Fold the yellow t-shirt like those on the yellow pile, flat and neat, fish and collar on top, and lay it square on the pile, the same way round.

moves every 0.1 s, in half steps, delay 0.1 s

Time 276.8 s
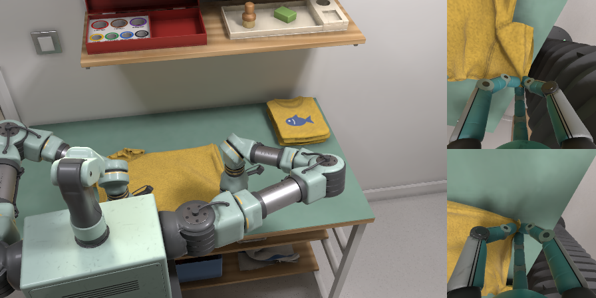C545 R508791482501600496491496401006t500482644i507498647m492499646e564717445 L427784452502600497590497457001t500506647i509494641m495493647e359707464

R499488506491500497500 L496468503495500497500
R497488509491500497500 L497468505493500495500
R498488511491500497500 L496468511493500495500
R497488515491500497500 L494468521493500495500
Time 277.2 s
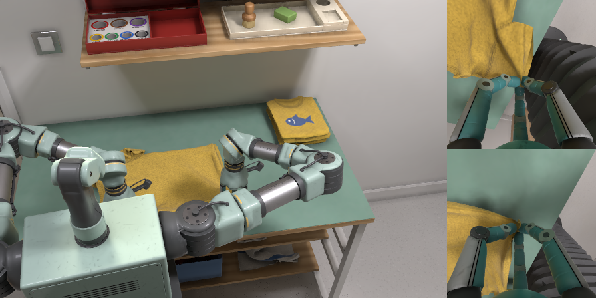C545 R508789483502600492491492401006t500482644i507498647m492499646e562716447 L427778452504600494590494457001t500506647i509494641m495493647e356705463

R495488517491500497500 L492466534495500495500
R494488523489500498500 L490466546495500495500
R494488525489500498500 L488468555493500495500
R495488527489500498500 L487470563493498495500
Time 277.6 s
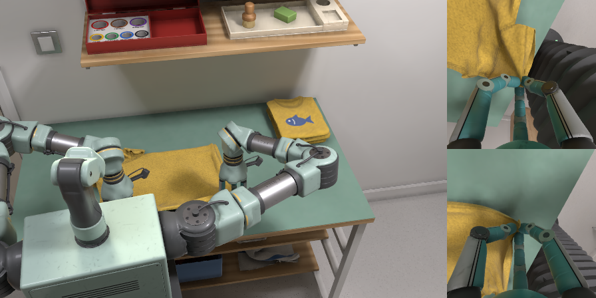C545 R507787486503599486490487401006t500482644i507498647m492499646e560716452 L426773458507599490590489457001t500506647i509494641m495493647e353702461

R495490527489500498500 L486474568493498495500
R492492526489500498500 L488480567495500495500
R492494526489500498500 L487486563495500495500
R492496526489500498500 L486494559495500495500
